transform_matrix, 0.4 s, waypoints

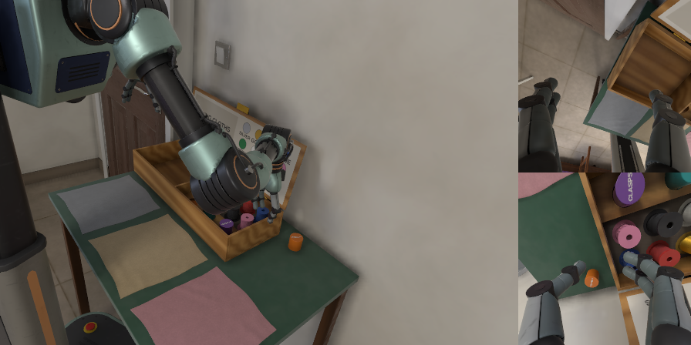R 369 -432 138, 2 -1 -100, 61 80 1, 53, tips 0 -36 145, 12 35 146, -12 34 147. L 559 188 258, 0 0 -100, 0 -100 0, 126, tips 0 75 145, 12 -74 147, -12 -74 147. Base. Camera -405 -691 736, 81 31 -50, 42 -90 13
right matrix: -0.795 0.606 0.016 0.369 0.606 0.795 -0.005 -0.432 -0.016 0.006 -1.000 0.138; gripper: 0.053; thumb: 0.000 -0.036 0.145; index: 0.012 0.035 0.146; middle: -0.012 0.034 0.147
left matrix: 1.000 0.000 -0.002 0.559 0.000 -1.000 0.001 0.188 -0.002 -0.001 -1.000 0.258; gripper: 0.126; thumb: 0.000 0.075 0.145; index: 0.012 -0.074 0.147; middle: -0.012 -0.074 0.147
base: 0.000 0.000 0.000

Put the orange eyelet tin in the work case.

right matrix: -0.925 0.376 0.049 0.419 0.376 0.926 -0.022 -0.520 -0.053 -0.002 -0.999 0.121; gripper: 0.054; index: 0.012 0.035 0.147; middle: -0.012 0.035 0.147
left matrix: 1.000 0.000 -0.003 0.559 0.000 -1.000 0.000 0.188 -0.003 0.000 -1.000 0.258
